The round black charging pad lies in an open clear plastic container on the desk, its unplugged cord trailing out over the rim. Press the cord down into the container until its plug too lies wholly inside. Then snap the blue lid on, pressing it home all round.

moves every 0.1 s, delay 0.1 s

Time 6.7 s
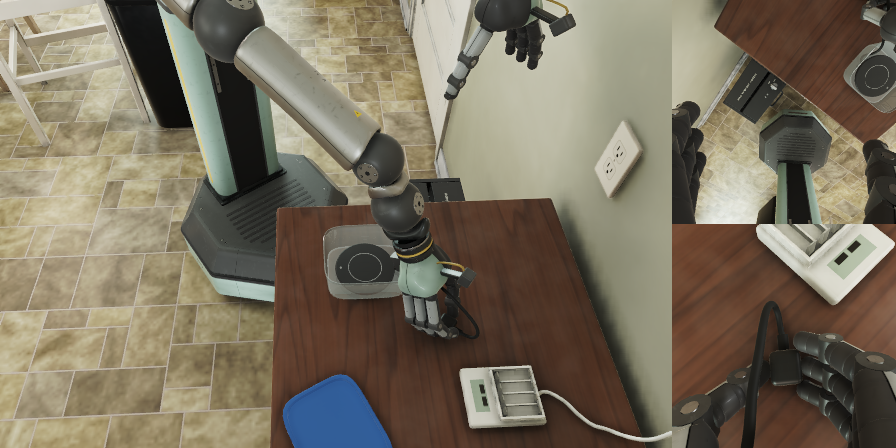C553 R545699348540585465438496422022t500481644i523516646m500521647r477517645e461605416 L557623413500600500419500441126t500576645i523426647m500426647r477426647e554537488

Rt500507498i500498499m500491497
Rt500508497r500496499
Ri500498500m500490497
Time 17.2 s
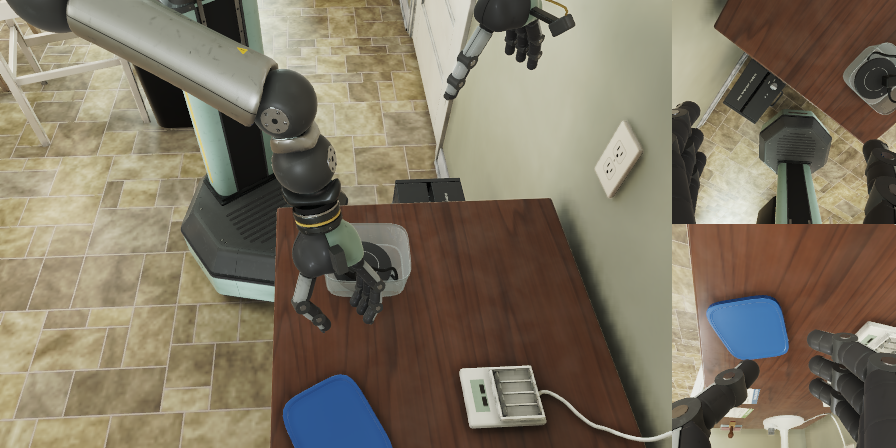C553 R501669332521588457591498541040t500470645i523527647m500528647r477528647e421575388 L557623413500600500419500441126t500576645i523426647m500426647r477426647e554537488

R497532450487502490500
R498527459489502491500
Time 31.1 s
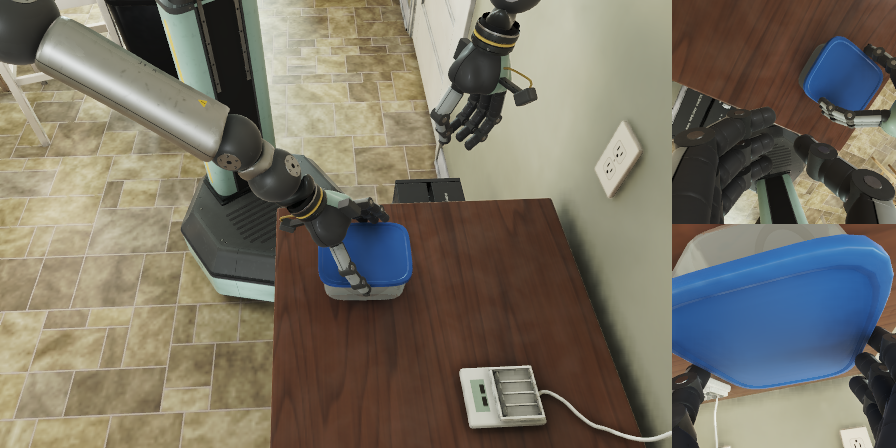C553 R512685374560580499514491599120t500429645i523571645m500566647r477563647e407584386 L544645398479596483414473457016t500517645i523483647m500483647r477483647e560552485

L473547468487510512500t500498500i500502500m500502500r500502500
L472545469488509511500t500494498i500503499m500503499r500503499
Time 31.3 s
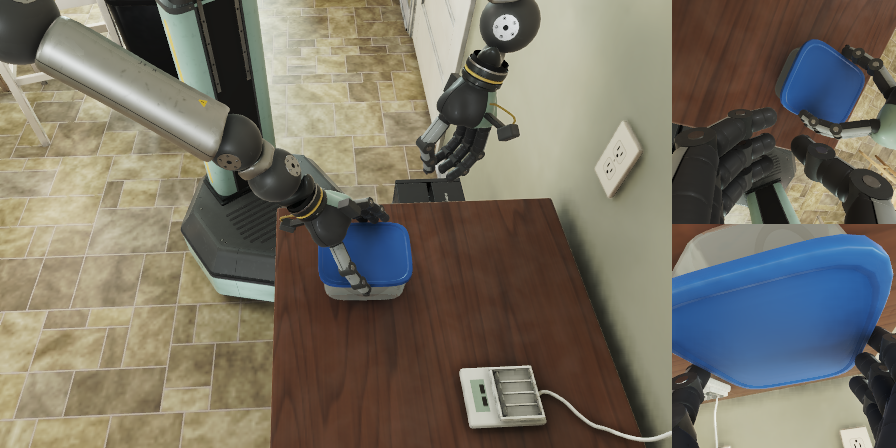C553 R512685374560580498514491599120t500429645i523571645m500566647r477563647e407583386 L537657389466591475414459468011t500515644i523486647m500486647r477486647e559567481

L471538472491506508500t500499500i500502500m500502500r500502500
L470531474494503505500t500498499
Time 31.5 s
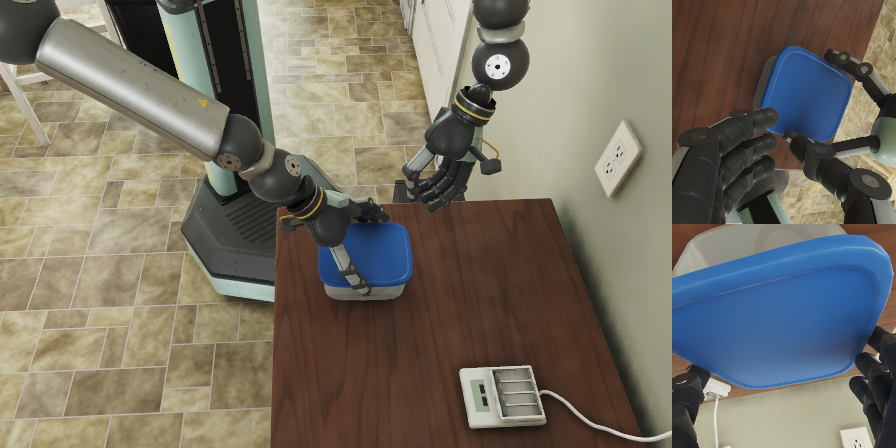C553 R513685374560580499514491599120t500429645i523571645m500566647r477563647e407583386 L531666383459587471416452475007t500512644i523487646m500487646r477487646e556575477

L469526476496501502500t500502502i500500501m500500501r500500501
L469524479t500499500i500501500m500501500r500501500
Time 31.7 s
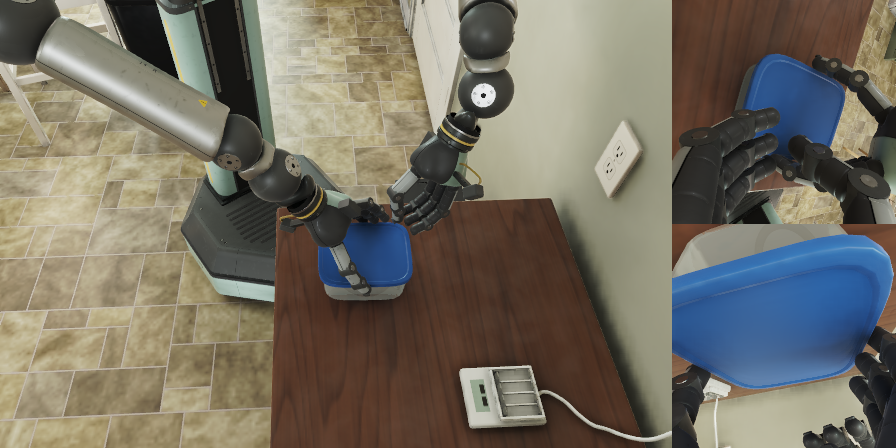C553 R512685374560580499514491599120t500429645i523571645m500566647r477563647e407583386 L526671378457585470417450477007t500513644i523488646m500488646r477488646e553578475

L474521483t500495499i500503499m500503499r500503499
L481517487t500500501i500501500m500501500r500501500
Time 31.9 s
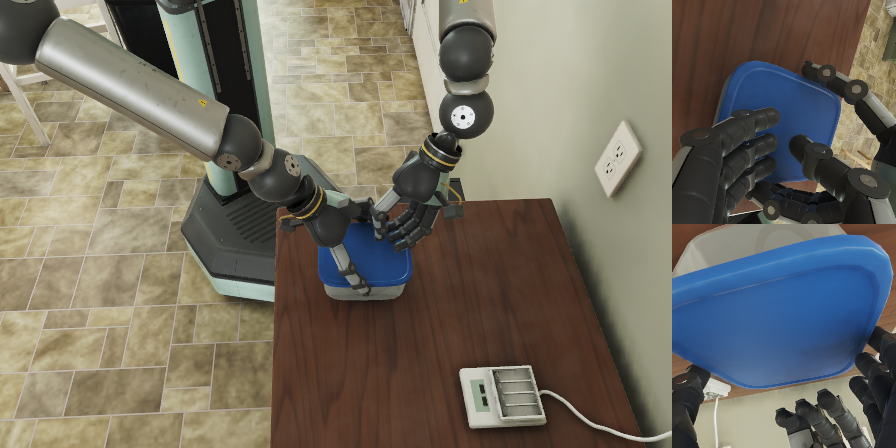C553 R512685374561580499514491599120t500429645i523571645m500566647r477563647e407583386 L519676374457585469417449478007t500513644i523488647m500488647r477488647e546583470

L488515492t500502501
L492514496t500503501
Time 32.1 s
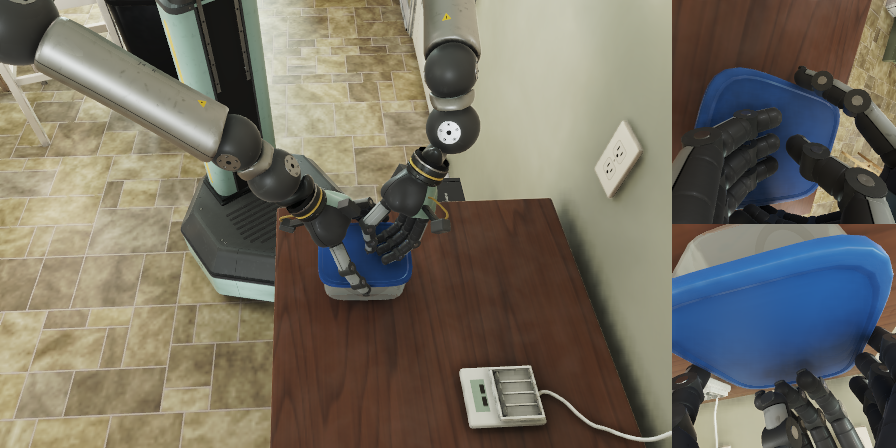C553 R512685374561580499514491599120t500429645i523571645m500566647r477563647e407583386 L515680370457585469417450478006t500512645i523489646m500489646r477489646e538588466

R500501501 L496512499r500499500
R500501501 L497512501r500495502
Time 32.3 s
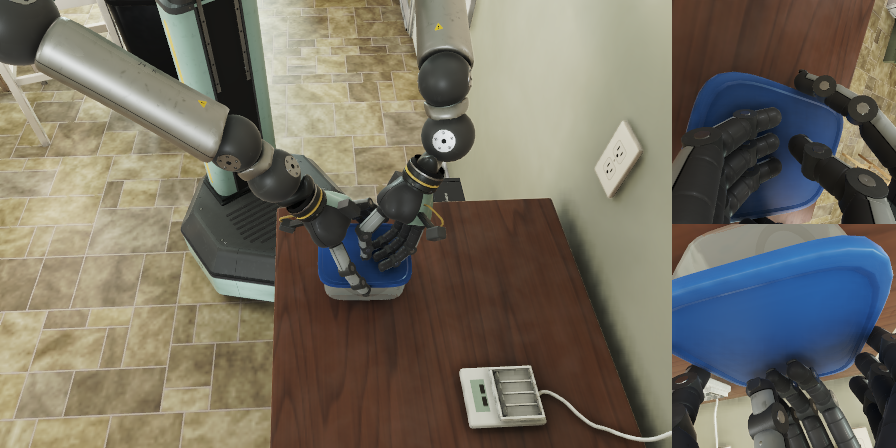C553 R512686374560580498514492599120t500429645i523571645m500566647r477563647e407584386 L515682370457585469417450478006t500513645i523488647m500489646r477493644e537589465

R501503501 L497514502m500498501r500492504
R501503500 L496515502m500496502r500490505
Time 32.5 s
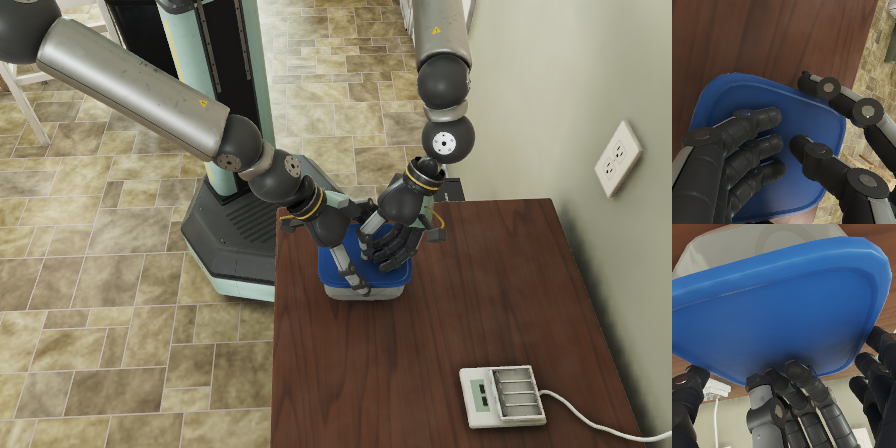C553 R513686374561580498514492599121t500428645i523570645m500566647r477563647e407584386 L516683370457585469416450478003t500514645i523489647m500493644r477497642e534591465

R500504500 L495518502i500499500m500493503r500487506
R500504500 L494520502m500491504r500485507
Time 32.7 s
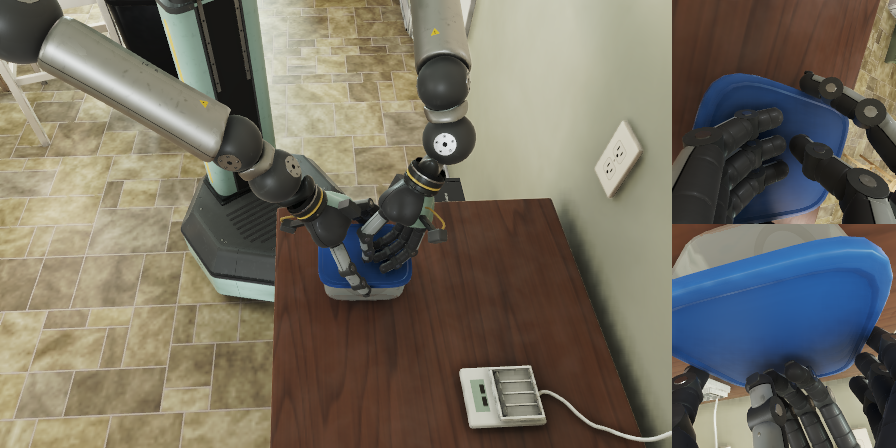C553 R513686374561579498514492599121t500428645i523570645m500566647r477563647e408584386 L516683370458585469416450478001t500514645i523491646m500495643r477499641e533592464

R500504500 L493520502m500488505r500480508
Li500495502m500486505r500477509
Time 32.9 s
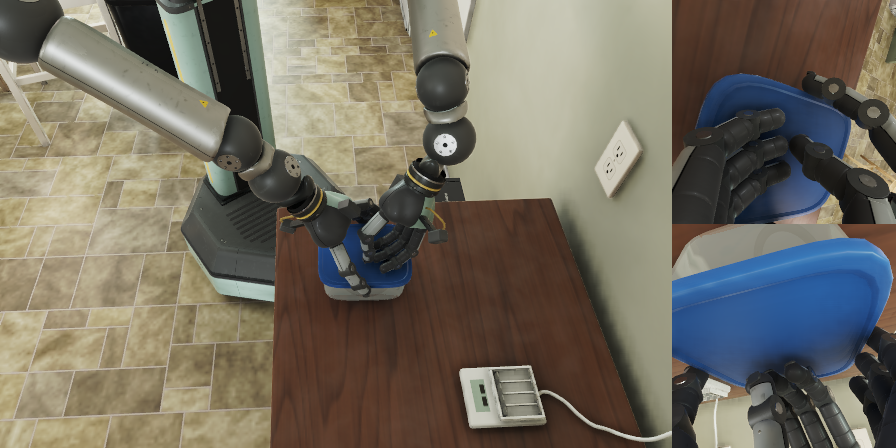C553 R513686374561579498514492599121t500427645i523570645m500566647r477563647e408585386 L516684370458585469416450478000t500514645i523492645m500496643r477500641e532592464

Li500494502m500484506r500474510
Lm500483506r500472510
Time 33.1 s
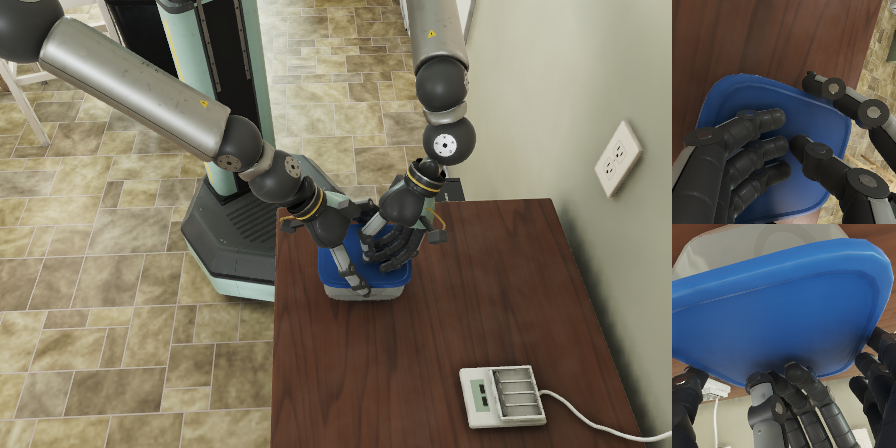C553 R513686374561579498514492599121t500427645i523570645m500566647r477563647e408585386 L516684370458585469416450478000t500514645i523491645m500496643r477500641e532592464

Rt500504501i500494502 L493518502i500493503m500481507r500469511
R500501500t500501500i500498500 L493512502i500493503m500480507r500467511
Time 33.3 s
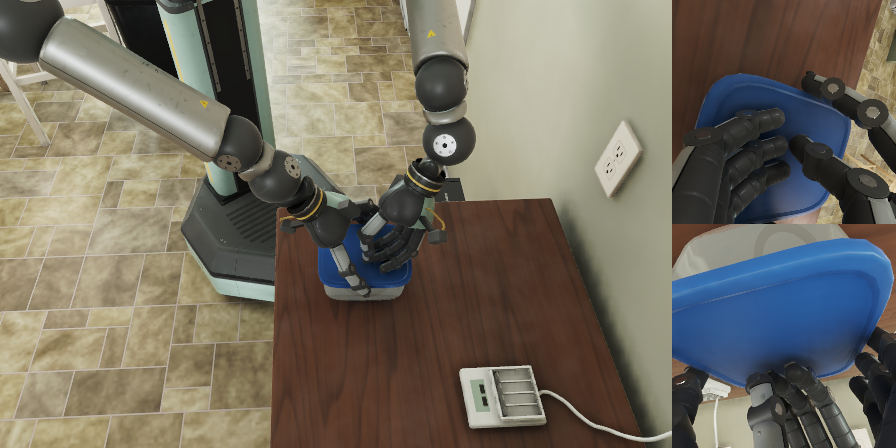C553 R512686374561579498514492599121t500427645i523570645m500566647r477563647e408585386 L516683370458585469416450478001t500514645i523491645m500495643r477499641e532592464

R499498500t500499500i500501500 L494503502i500493503m500479507r500466511
Rm500501500r500501500 L499494505i500494502m500480507r500466510
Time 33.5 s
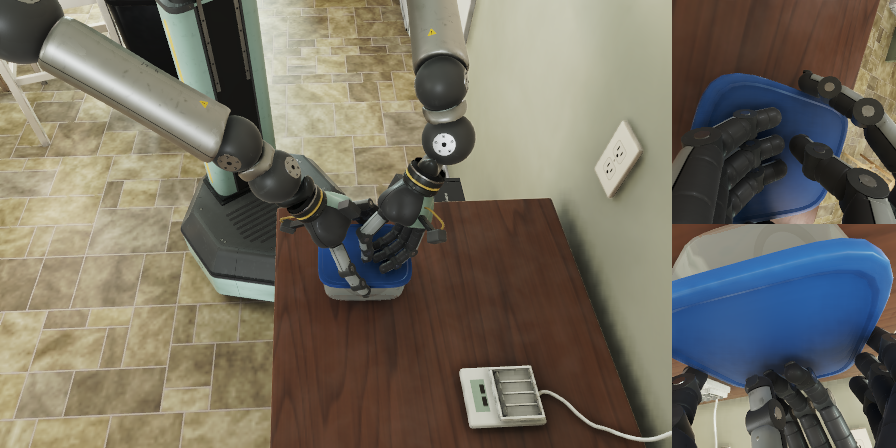C553 R512686374561580499514491599122t500426644i523571645m500566647r477563647e408585386 L515682370457585470416450478006t500514645i523486648m500489646r477494644e533591464

Ri500501500m500502500r500502500 L507485510i500500499m500482505r500467508
Rt500499500m500502500 L522479518i500503499m500488503
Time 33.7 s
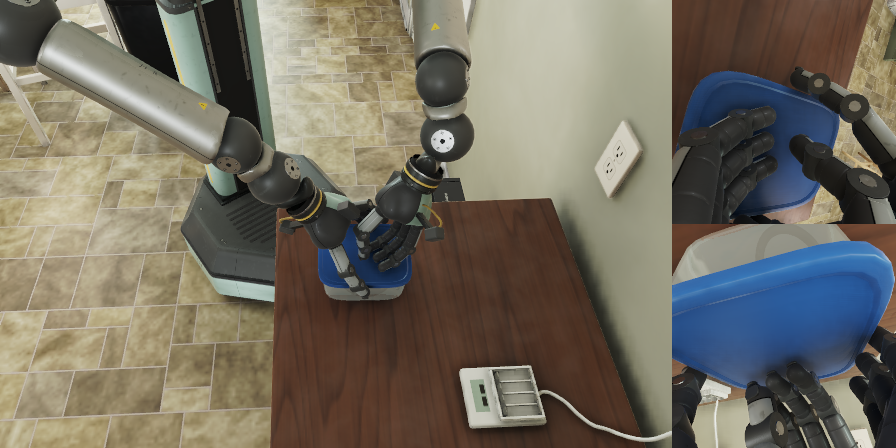C553 R512687374561580499514491599123t500426644i523572645m500567647r477564647e407584386 L515680370457585470416450478015t500514645i523484648m500481649r477486648e535589465

R500496501t500497500i500502501m500503500r500504500 L533473526i500504499m500500499
R500488502499500500500t500494499i500504501m500508499r500507500 L539472531m500511497r500500499
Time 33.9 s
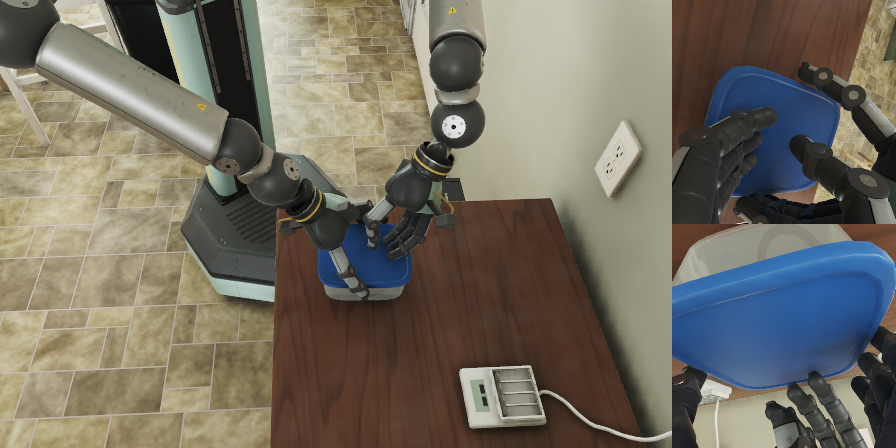C553 R512686374560580499514491599125t500425644i523573645m500569647r477565647e407584386 L520676374458585469416450477023t500514645i523486647m500473651r477466652e543585468

R498479501t500492497i500508498m500511497r500513497 L538473531m500513496r500517497
R491469499t500491495i500508496m500511495r500514495 L534476528m500510497r500521496
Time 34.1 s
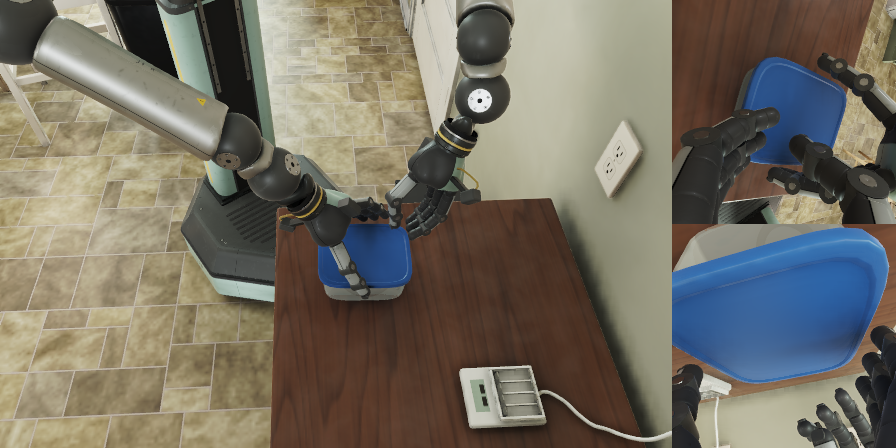C553 R512683374561580498514492599126t500422644i523577645m500574646r477571647e406583386 L529670380458585468416450478016t500514645i523488647m500480649r477466652e553580475

R485462497t500494496r500510495e481477499 L529479523m500506498r500518496
R481459495t500497498i500503498m500504497e478475500 L522485518r500511497
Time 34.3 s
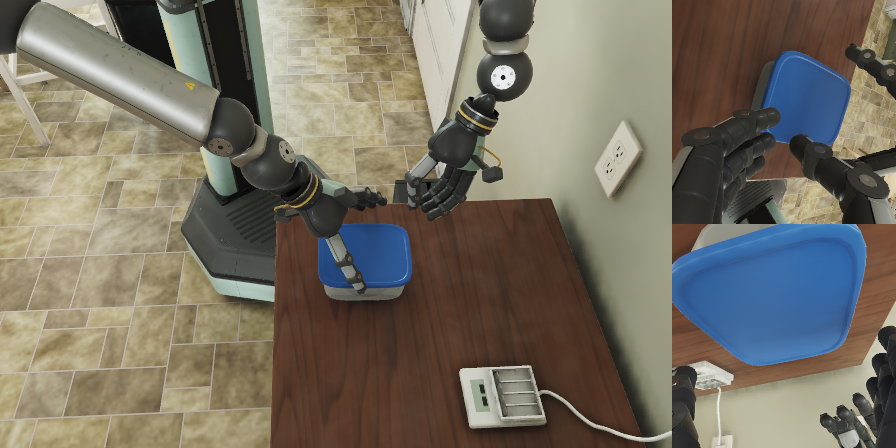C553 R510676373561579498514492599126t500417641i523581643m500580644r477579644e403580386 L536665386457585468416450478010t500514645i523488647m500486647r477480649e560575481

R481462495t500499499e477478501 L514491512
R485470495e484484502 L507495507
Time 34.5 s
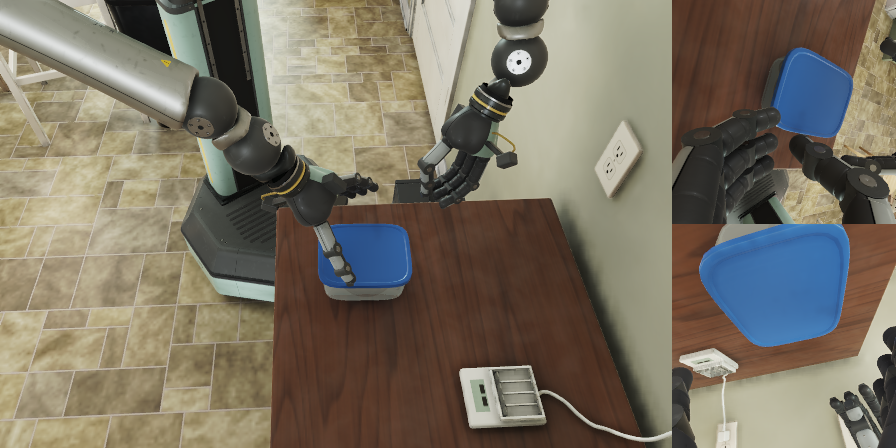C553 R506667372561579498514492599126t500416640i523583642m500582642r477582642e398574386 L540662389457585468416450478008t500514645i523488647m500488647r477486647e563573485

R489480497 L502498503
R494491499
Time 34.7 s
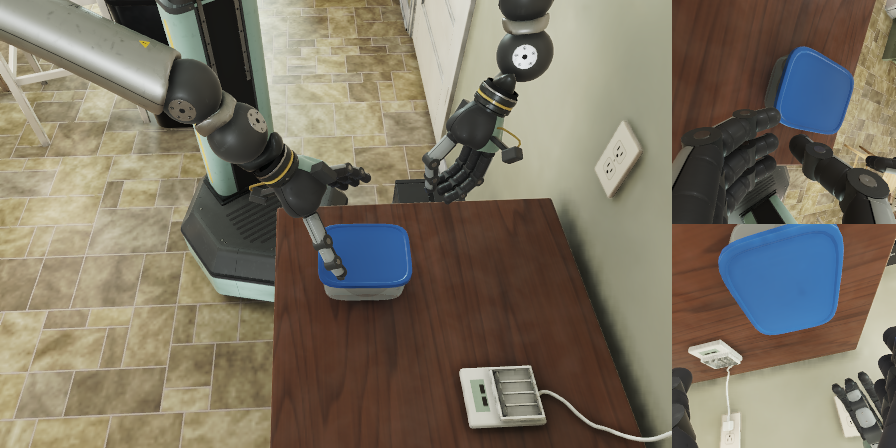C553 R503662371561579498514492599126t500416640i523583642m500583642r477583641e393570386 L541661390457585468416450478008t500514645i523488647m500488647r477487647e564572486

R499496500
hold
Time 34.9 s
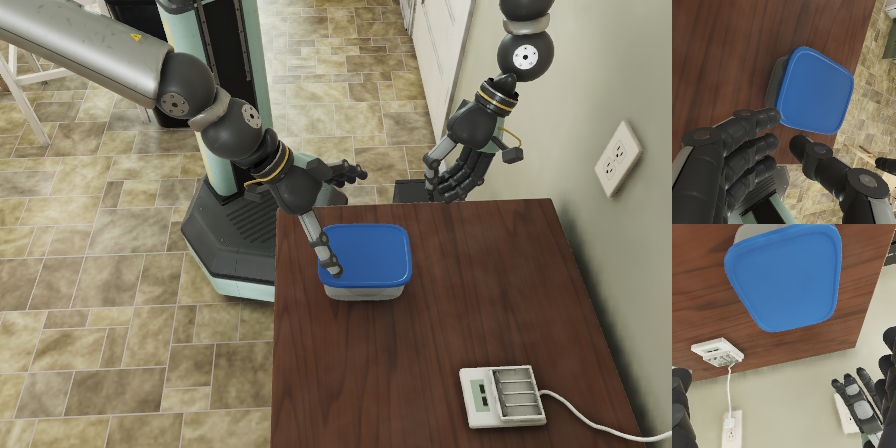C553 R502660370561579498514492599126t500415640i523583642m500583642r477583641e391569387 L542661390457585468416450478008t500514645i523488647m500488647r477488647e564572486

hold
hold
